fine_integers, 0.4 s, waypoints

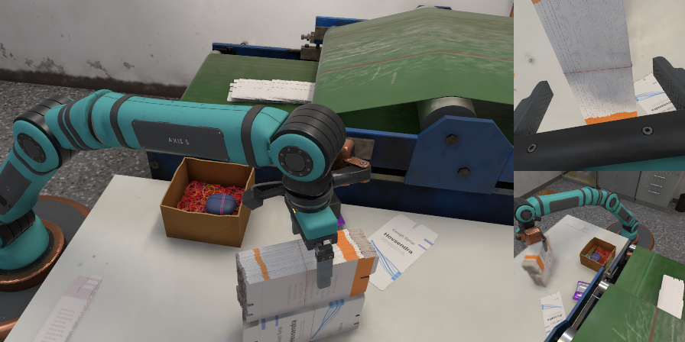R 998 -170 157, 9 -1 -100, -52 85 -6, 110. Camera 1045 -628 732, -22 72 -66, 96 28 -1
99753,-17016,15710,-8289,29452,-580,10991

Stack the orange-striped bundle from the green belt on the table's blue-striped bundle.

97962,-16694,23944,-8064,28674,-1124,10991
